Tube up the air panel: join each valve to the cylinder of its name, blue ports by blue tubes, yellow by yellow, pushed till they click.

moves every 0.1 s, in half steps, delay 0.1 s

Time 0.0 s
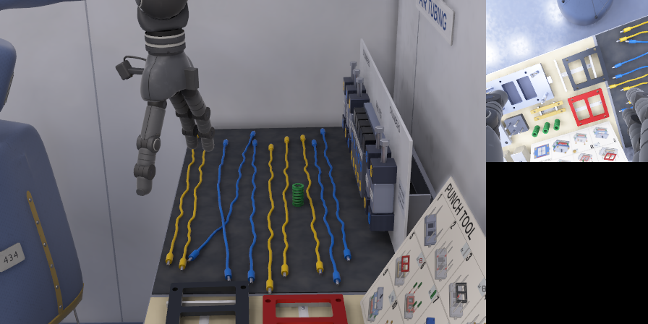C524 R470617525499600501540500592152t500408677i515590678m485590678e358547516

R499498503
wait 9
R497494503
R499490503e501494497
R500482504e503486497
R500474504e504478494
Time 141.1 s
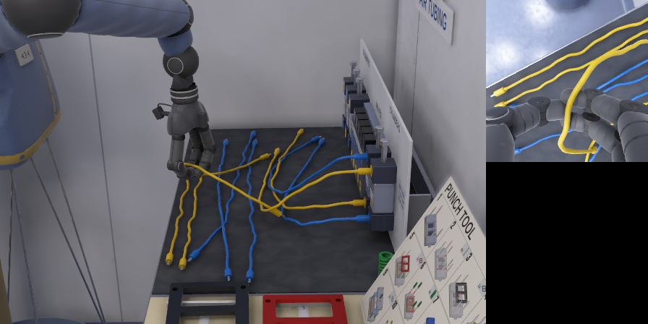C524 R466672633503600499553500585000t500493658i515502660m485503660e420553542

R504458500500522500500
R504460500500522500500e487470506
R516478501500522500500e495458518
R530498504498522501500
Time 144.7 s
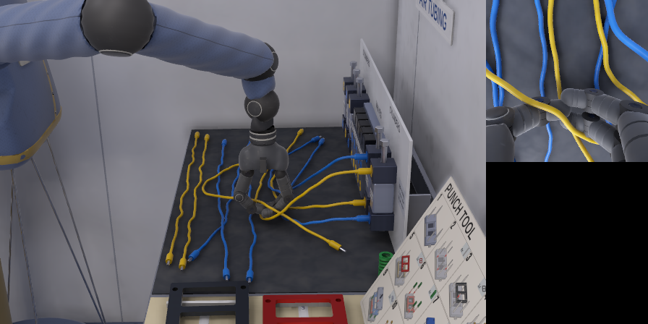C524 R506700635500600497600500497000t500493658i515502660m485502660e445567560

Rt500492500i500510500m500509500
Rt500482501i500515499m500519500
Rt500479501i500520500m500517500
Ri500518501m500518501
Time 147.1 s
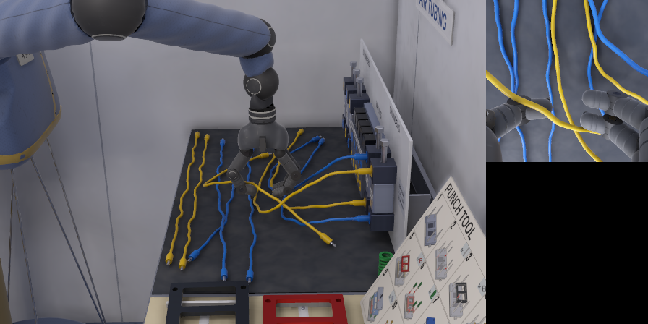C524 R506687635500600497600500497034t500471658i515527660m485528661e442560560

hold
hold
hold
hold
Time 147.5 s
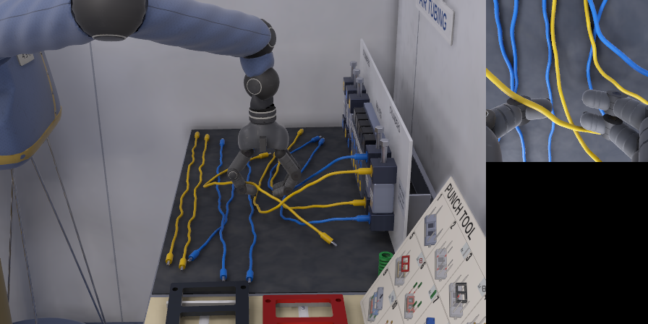C524 R506687635500600497600500497034t500471658i515527660m485528661e442560560

hold
hold
hold
hold
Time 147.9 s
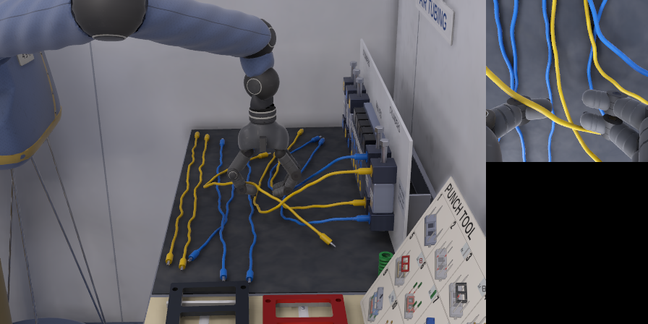C524 R506687635500600497600500497034t500471658i515527660m485528661e442560560

hold
hold
hold
hold
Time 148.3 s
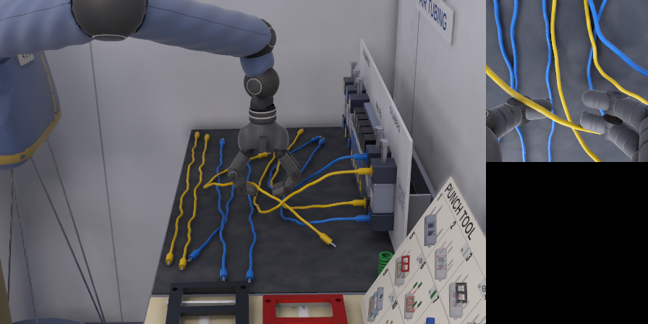C524 R506687635500600497600500497034t500471658i515527660m485528661e442560560

hold
hold
hold
hold
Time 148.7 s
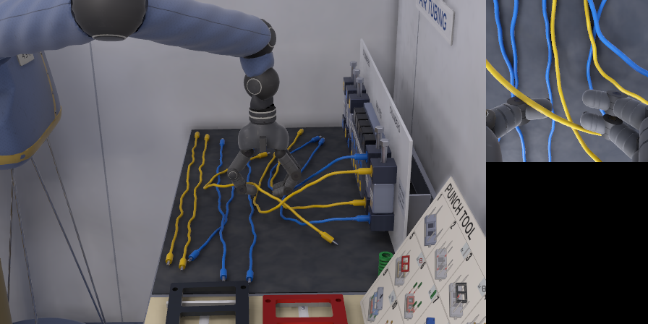C524 R506687635500600497600500497034t500471658i515527660m485528661e442560560

hold
hold
hold
hold
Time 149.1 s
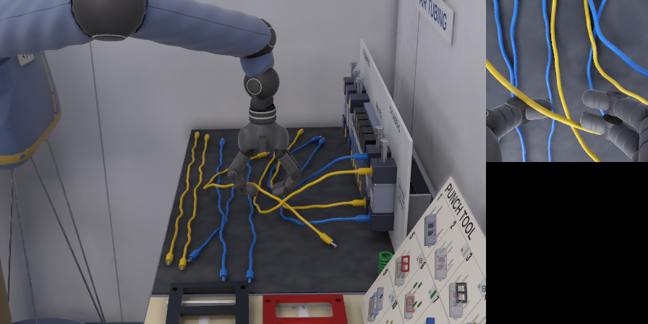C524 R506687635500600497600500497034t500471658i515527660m485528661e442560560

hold
hold
hold
hold
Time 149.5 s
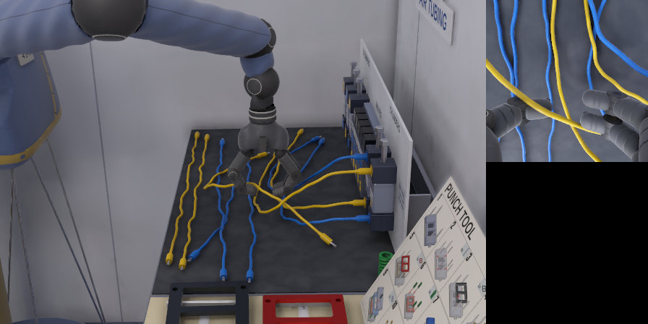C524 R506687635500600497600500497034t500471658i515527660m485528661e442560560

hold
hold
hold
hold
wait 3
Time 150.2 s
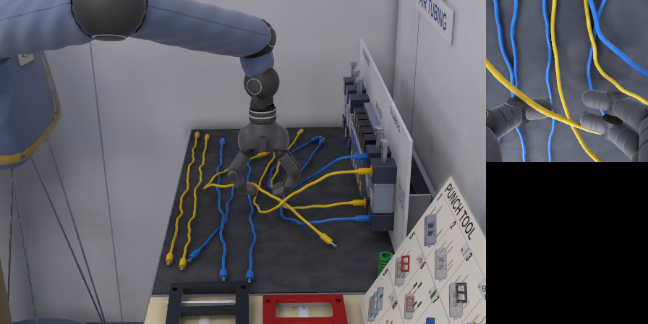C524 R506687635500600497600500497034t500471658i515527660m485528661e442560560

hold
R495504503t500494500i500506500m500506500
R492512502t500490506i500513509m500513509
R490516502t500489509
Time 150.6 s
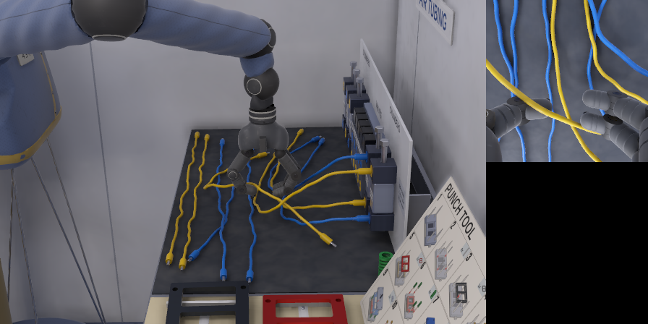C524 R506688635500600497600500497036t500470658i515528660m485529661e443560560

R487516501t500493507
R483512501
R481506502
R477500502
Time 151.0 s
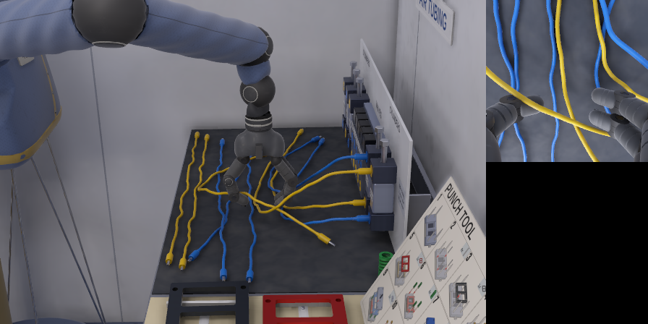C524 R503692635500600497600500497059t500459667i515540669m485541669e442563558

R471498505500498500500
R469494505500490500500
R467488511498480501500t500499500
R468482517498472501500e496486502
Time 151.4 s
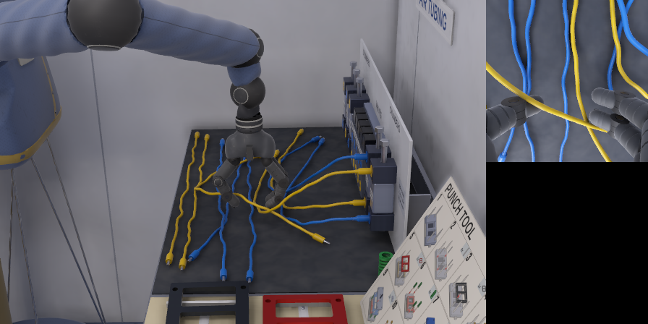C524 R498692635500600497600500500059t500459667i515540669m485541669e441563556

R470480525500466500500e498484505
R476482529500464500500e501486506
R482486528501466502500e504490509
R491492518501480502500
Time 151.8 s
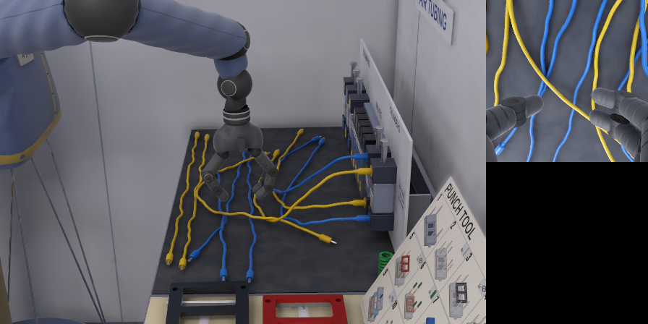C524 R492688640502600497596499528060t500458667i515540669m485541669e441558558

hold
hold
R498496501500500500500
Rt500502498i500496494m500496494
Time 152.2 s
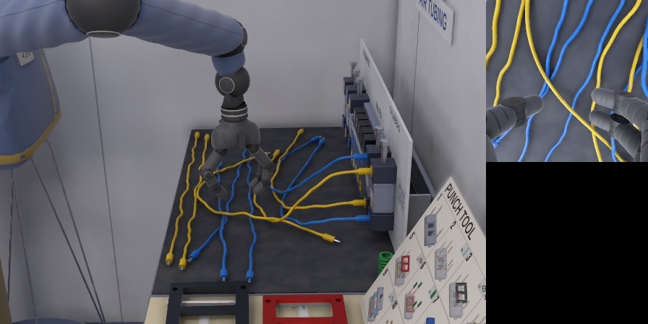C524 R491688642501600497594500533060t500458667i515540669m485541669e441558558

R496498502498494501500t500512492i500488491m500488491
R497500499498488501500t500511492i500489492m500489492
R499502498500482500500i500490496m500490496
R498504496500476500500t500503498i500493499m500493499
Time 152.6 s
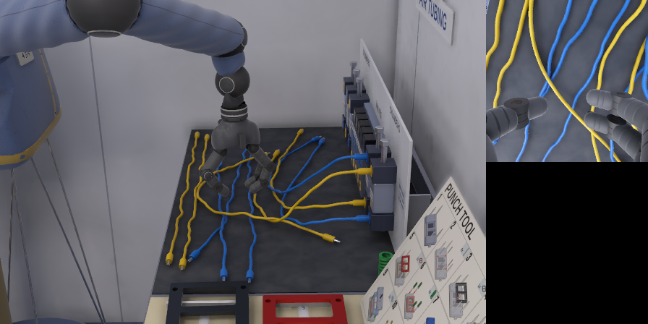C524 R491688641501600497592500539038t500469660i515529661m485530661e441558558

R497504495500470500500t500502499m500494499
R498502496499468498500t500502500i500495500m500494500
R497502497499466498500t500503500i500496500e497500497
R497502497500466500500t500504500i500500499m500500499
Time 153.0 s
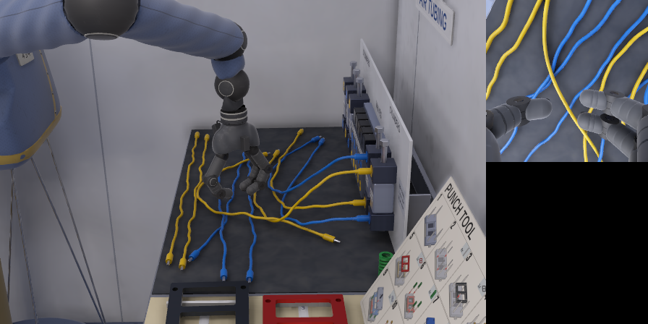C524 R491690640502600497583500556030t500471658i515524660m485523660e440559557

R498502496500466500500t500504499i500499499m500500499
R498504496500466500500t500503500i500499500m500499500
R498504496500466500500t500499500i500499500m500499500e496500495
R498502496500466500500t500501500i500498500m500497500
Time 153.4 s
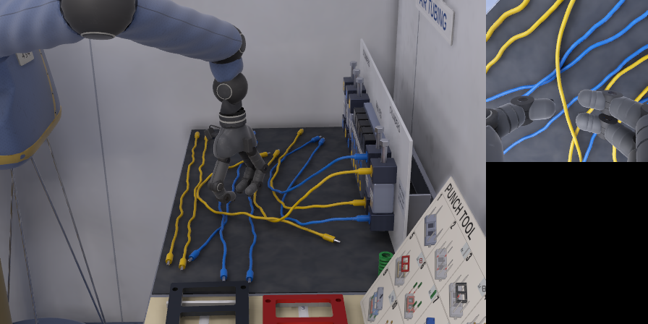C524 R491691639503600498563500578024t500475658i515521660m485521660e439558556

R498500496500470500500i500500501m500499500
R498500496498476501500t500503499i500499499m500499499
R498502496499480498500t500501500i500499500m500500501
R497502499499484498500t500502500i500498500m500499500
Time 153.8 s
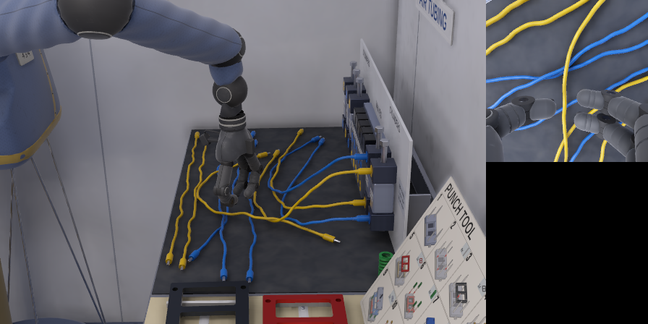C524 R491692638503600499545500589021t500477658i515520660m485520659e438558555

R497500499500490500500t500500501i500500501m500500501
R498498501500494500500t500501500m500501500
R498498501500496500500t500501500i500501500m500501500
Rt500501500
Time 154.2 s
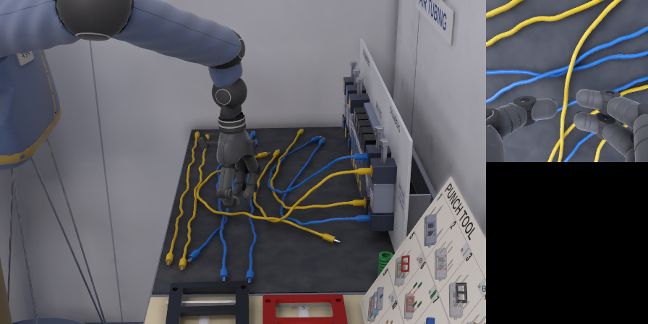C524 R491692637503600499538500592020t500477658i515520660m485520660e438558555

hold
hold
R499508503500504500500
R499520503500506500500
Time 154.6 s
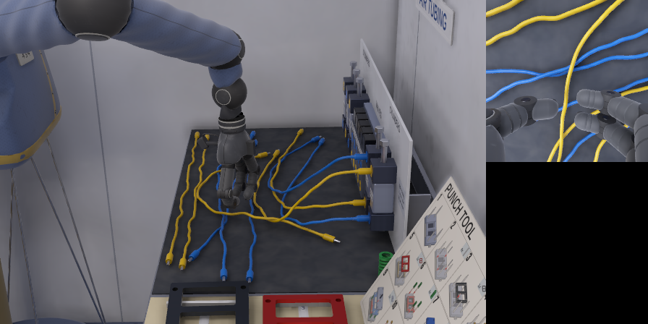C524 R491693637503600499539500592020t500478658i515520660m485521660e438559555

R499528503e506534495
R496528502500502500500e507550492
R496524502e505542491
R498516501
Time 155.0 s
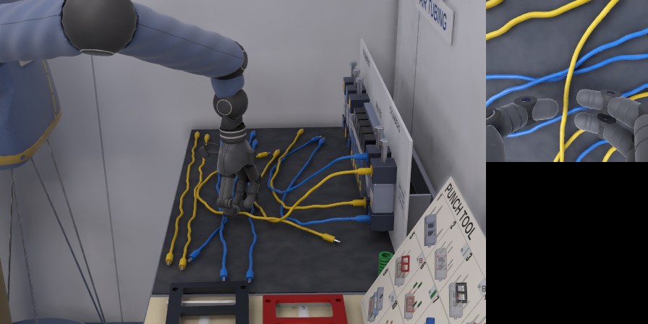C524 R491699637503600499541500591020t500478658i515520660m485521660e439565554

hold
R499498503
hold
R498498501
hold
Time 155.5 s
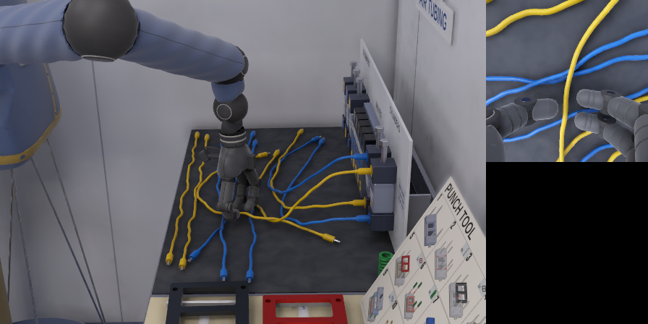C524 R491701637503600499541500591020t500478658i515520660m485521660e440567554

hold
hold
R498496501
hold
R498498501
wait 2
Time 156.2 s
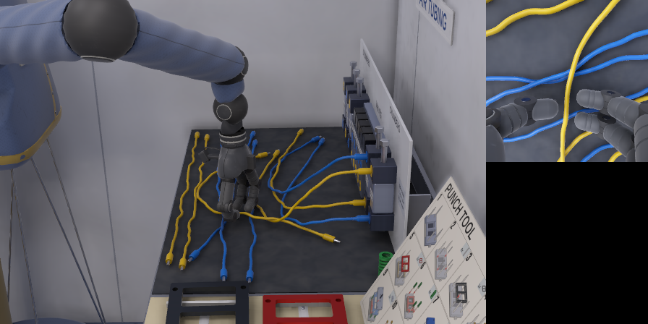C524 R491701637503600499541500591020t500478658i515520660m485521660e439567554

Rt500505500i500495500m500495500
hold
Ri500495500m500495500
Rt500503500i500495500m500495500
Rt500503500i500495500m500495500
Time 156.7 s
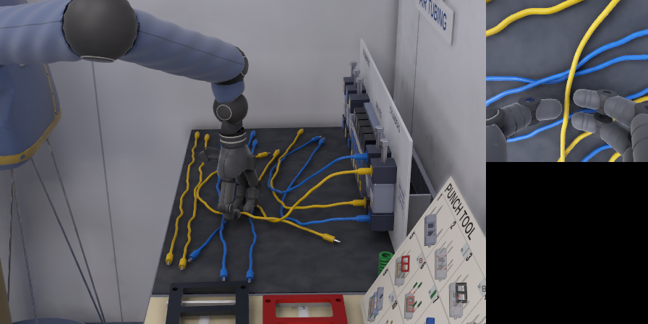C524 R491701637503600499541500591011t500483658i515516660m485516660e439567554

Rt500503500i500495500m500495500
Rt500504500i500495500m500495500
Rt500504500i500495500m500495500
Rt500504500i500495500m500495500
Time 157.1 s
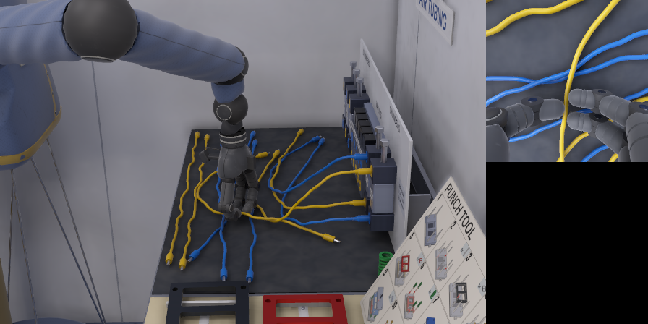C524 R491701637503600499541500591001t500486659i515510660m485511661e439567554

Rt500505500i500495500m500494500
Rt500500499i500494499m500493499
Rt500503498i500497499m500496498
Rt500506496i500496497m500495496
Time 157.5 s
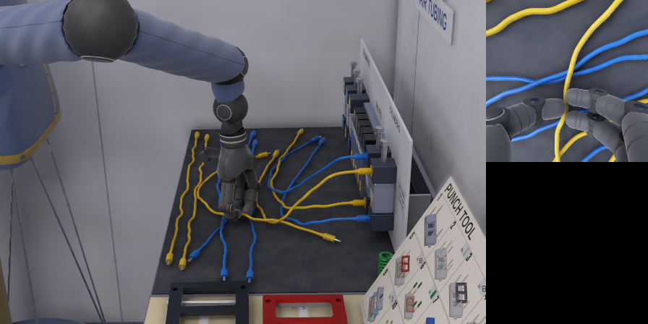C524 R491701637503600499541500591000t500486660i515506661m485508662e439567554

Rt500509496i500495497m500494496
Rm500494496
R498498501i500495497
hold
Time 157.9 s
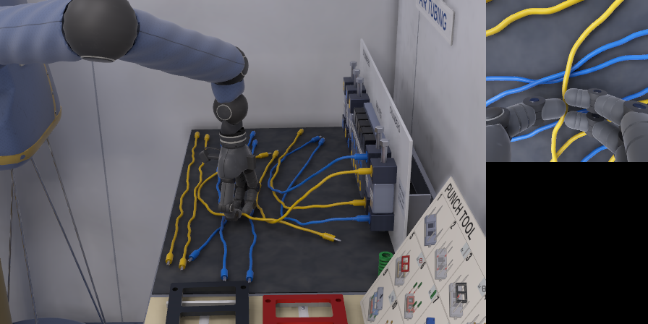C524 R491701637503600499541500591000t500487660i515506661m485508662e439567554

hold
hold
hold
R497494503
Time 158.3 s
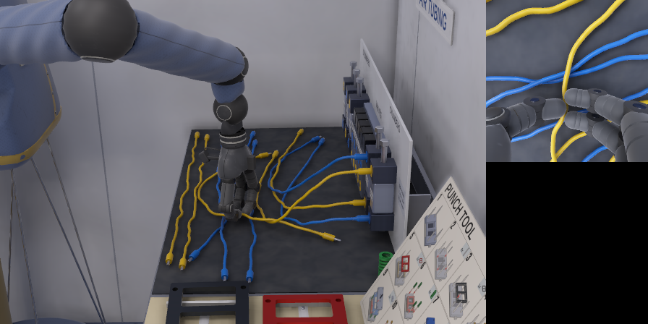C524 R491701637503600499541500591000t500487660i515506661m485508662e439567554

R497492503
R494490505
R485490507
R474488510
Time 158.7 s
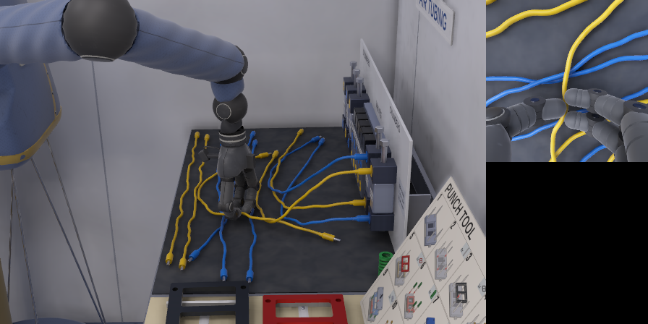C524 R490700637503600499541500591000t500487660i515506661m485508662e439567553

R463484515
R453478517
R445470519e488484492
R441462516
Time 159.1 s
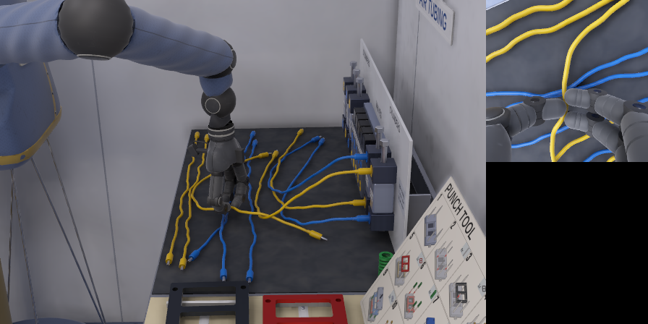C524 R482696640503600499541499591000t500488660i515506661m485508662e437564552

R444456513
R451458509
R463462506
R473470504t500507496
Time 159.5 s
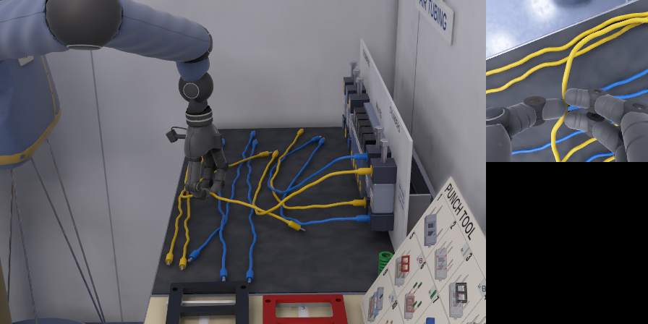C524 R471688642504600499540499591000t500488660i515506661m485508662e433560550

R479478503
R486486504
hold
hold
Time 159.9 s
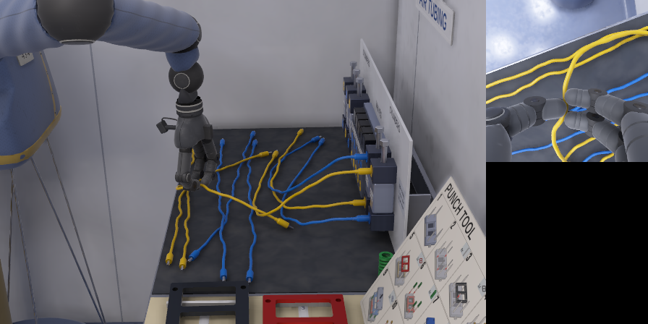C524 R467684642503600499541500591000t500488660i515507661m485508662e431558549

R498498501
hold
R498486501e493490499
R499470503
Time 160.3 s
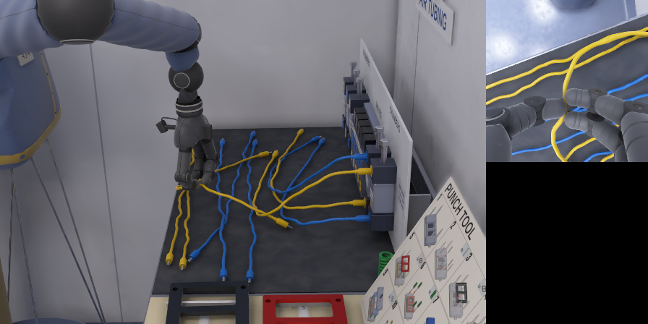C524 R467684642503600499541500591000t500488660i515507661m485508662e431558549

R497450503
R498432501
R500418496e467458491
R504402494500502500500
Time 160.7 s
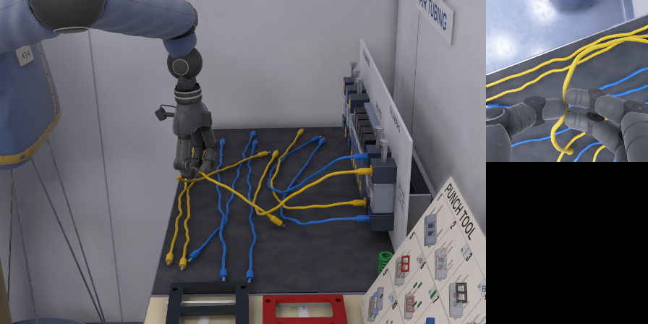C524 R467675642503600499541500591000t500488660i515507661m485508662e428553548

R507404490498510501500e461446492
R509420487498524501500e463438502
R513436485500534500500e468452502
R516448482500536500500e473476495
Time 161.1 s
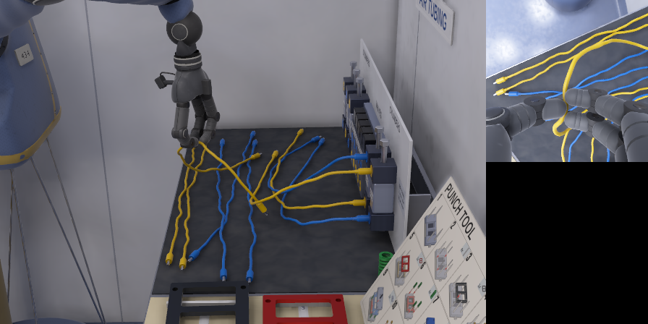C524 R469656640503600499548500587000t500488660i515507661m485508662e420540548

R519458478500536500500e479482497
R522468476498538501500e483470506
R527474477498538501500e485472507
R529480478500536500500e491490500
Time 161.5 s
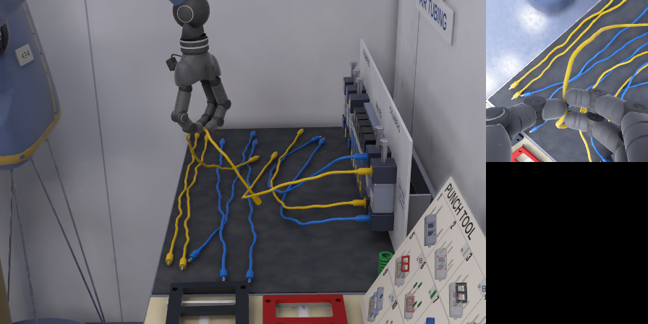C524 R474647634502600498571500571000t500488660i515507661m485508662e415533548

R533488476499536498500e498504496
R537496474499536498500e505508497
R537502476500536500500e509512500
R539504480500536500500
